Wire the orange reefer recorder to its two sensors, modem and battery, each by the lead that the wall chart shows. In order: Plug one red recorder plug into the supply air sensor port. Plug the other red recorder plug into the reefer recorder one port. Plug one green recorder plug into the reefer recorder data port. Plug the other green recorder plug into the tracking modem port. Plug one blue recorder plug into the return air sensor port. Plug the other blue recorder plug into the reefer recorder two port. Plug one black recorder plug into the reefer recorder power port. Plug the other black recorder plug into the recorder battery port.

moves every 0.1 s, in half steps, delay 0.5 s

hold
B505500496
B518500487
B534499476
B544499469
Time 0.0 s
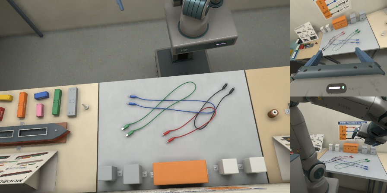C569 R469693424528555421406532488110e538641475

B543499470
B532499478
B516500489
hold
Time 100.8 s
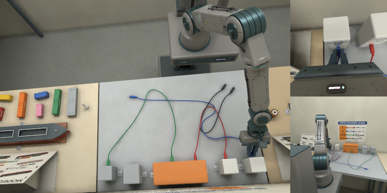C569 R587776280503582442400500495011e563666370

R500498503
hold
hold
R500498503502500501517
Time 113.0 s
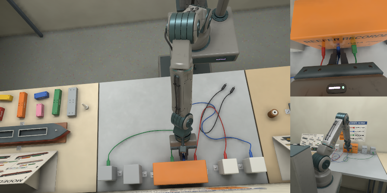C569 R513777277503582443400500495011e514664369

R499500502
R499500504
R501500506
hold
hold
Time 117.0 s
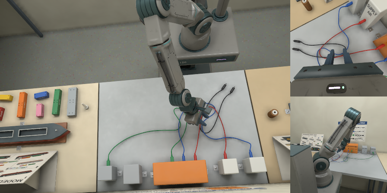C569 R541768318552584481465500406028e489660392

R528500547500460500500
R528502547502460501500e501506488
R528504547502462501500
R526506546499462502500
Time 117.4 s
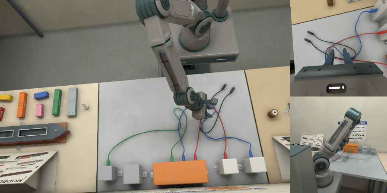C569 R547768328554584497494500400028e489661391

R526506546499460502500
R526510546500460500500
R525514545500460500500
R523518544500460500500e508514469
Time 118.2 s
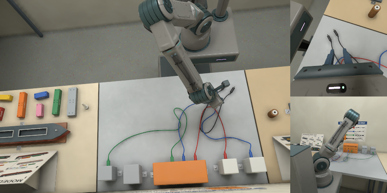C569 R559770348546585526549500413028e492662386

R507526515500482500500e511516474
R504518508500490500500e507512483
hold
hold
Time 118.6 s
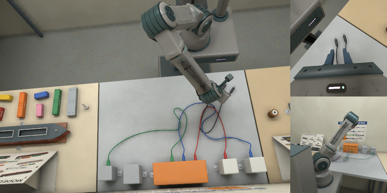C569 R563775357537585538572500430028e494666379

hold
hold
hold
R501500498
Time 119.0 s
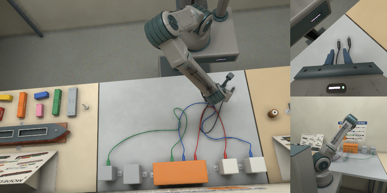C569 R565780360531585543580500441028e496669373

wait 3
R504502505
R509506511
R513508517
R516510519500502500500
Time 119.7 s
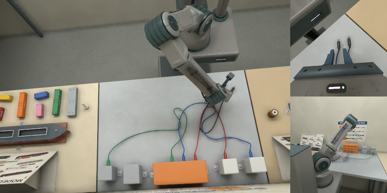C569 R565780360531585542580500441028e496669373

R514516518
R511520513501502498500
R506518509
R504514505
R503512502
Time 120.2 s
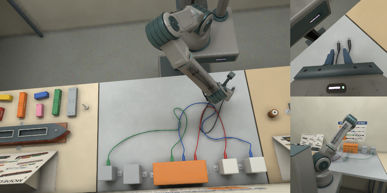C569 R567781362531585542580500441028e497669372

R502510501
hold
hold
R498500499
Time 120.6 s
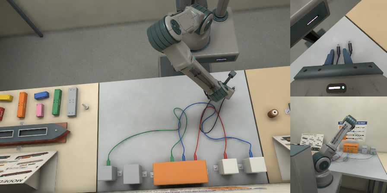C569 R569785365532585542580500440028e498671370

hold
hold
hold
R502502501
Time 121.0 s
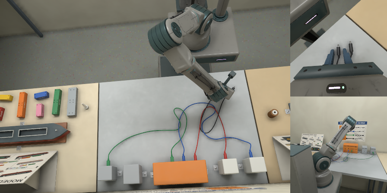C569 R569787366532585542580500440028e498672369

R500504500
R500504500
R500500500
hold
hold
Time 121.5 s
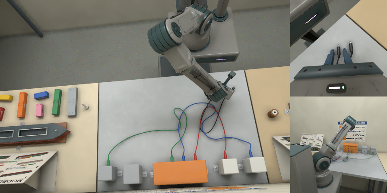C569 R569787365532585542580500440028e498672369

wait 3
R500500500500500500472
hold
R501500498
hold
R500500500
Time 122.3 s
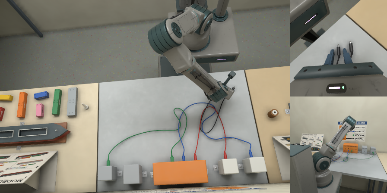C569 R569787365532585542580500440028e498672368

hold
R500498500
R498482499500502500500
R494462495500506500500
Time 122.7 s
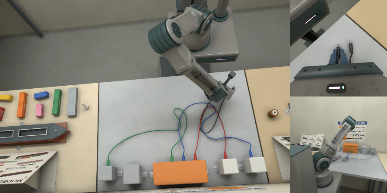C569 R569787365532585542580500440010e499672368

R482448484500518500500
R472444470500532500500
R464452462500538500500
R460464459500540500500
R462476458503540500500e474488543
R460482456503540500500e476492537
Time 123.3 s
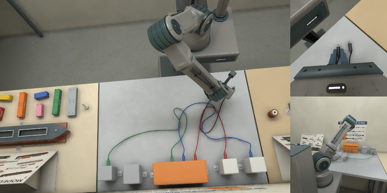C569 R569783365533585542579500438010e498670371

R457488454500538500500e481492533
R455490456499538502500e485492531
R455494456500540500500e486494527
R452496453500540500500e486496522
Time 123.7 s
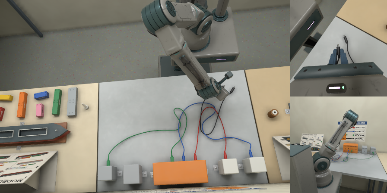C569 R562773358542585532560500420010e494662384

R453498452500540500500
R454500455500538500500
R452502453500540500500
R451500452500540500500
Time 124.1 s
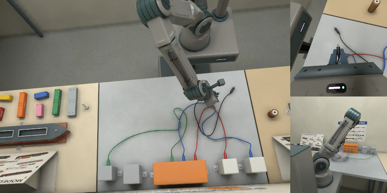C569 R553770348550585519536500407010e489661391

R451500452499540502500
R451500452499538502500
R452500453500538500500
R449500454500540500500
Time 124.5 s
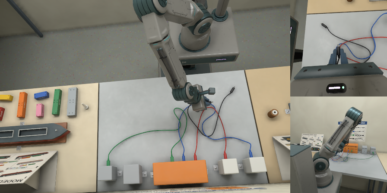C569 R543770339553585504507501400010e487660395

R449500454500540500500
R449500454499540502500e497502500
R451500452499538502500
R448500455500540500500
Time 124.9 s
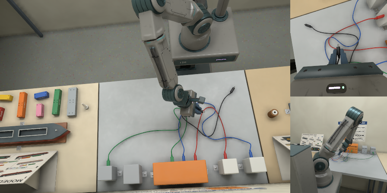C569 R533770329552585489479500402010e486660397

R448500455500540500500
R447502454500540500500
R448502453499538502500
R448502455499538502500
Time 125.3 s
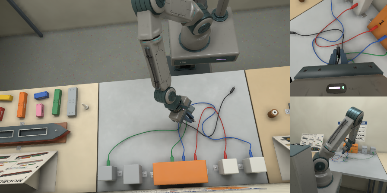C569 R523770319547585475452500412010e485660397

R450504457500540500500
R447506457500540500500
R447508457499540502500
R449512458499540502500
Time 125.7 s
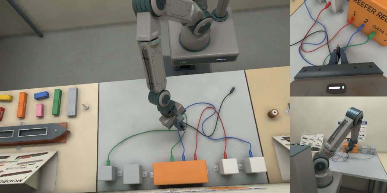C569 R512770309538585463429501430010e486661395

R451516455502540501500
R454520455502538501500
R465520456500532500500
R476518461499526502500
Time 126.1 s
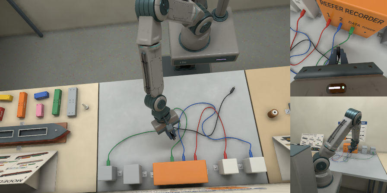C569 R501771299526585453412501453010e489661391

R487516466499520502500
R497512473500514500500
R499508487
R498502496
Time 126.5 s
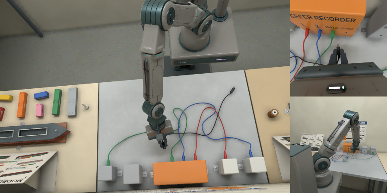C569 R490774290511585448402501479010e494663383

R500500500
hold
hold
hold
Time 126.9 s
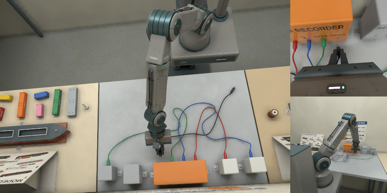C569 R487777283503585447400500494010e499666375

hold
R500500503
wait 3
R500500497
R499498494500502500500
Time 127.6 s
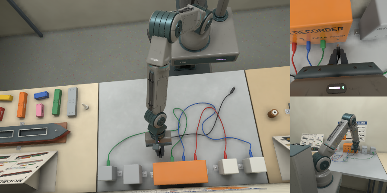C569 R487777282503585447400501495010e499666374

R500498490
R501498488
R498498489
R498498489
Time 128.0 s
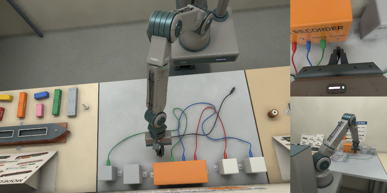C569 R487777282503585447400501495010e499666375

R500498490
R500500490
R500500490
R500500490
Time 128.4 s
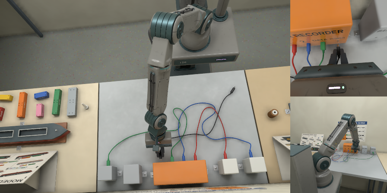C569 R487777280503585447400501496010e500667373

R501500488
R499500487
R500500486
R500500483
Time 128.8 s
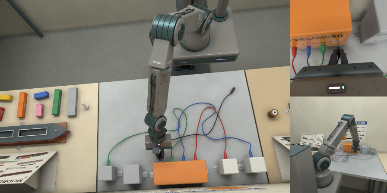C569 R487777278503585447400501496010e501667372

R498500482496500502500
R498500479
R499500477
hold
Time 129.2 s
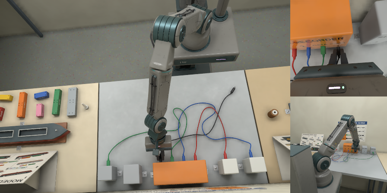C569 R487777277503585447400501496010e502668371

hold
R497500493497502500500
R497500500
R498500503
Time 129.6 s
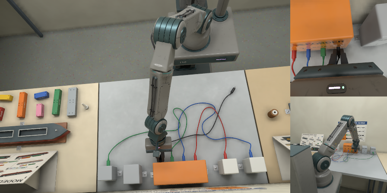C569 R487777275503585447400501495010e502669370

R499500504500500500500
hold
hold
R500500503500500500518
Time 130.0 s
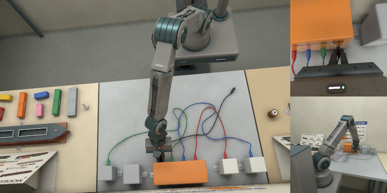C569 R487777275502585447400500496010e503669369

hold
hold
hold
hold
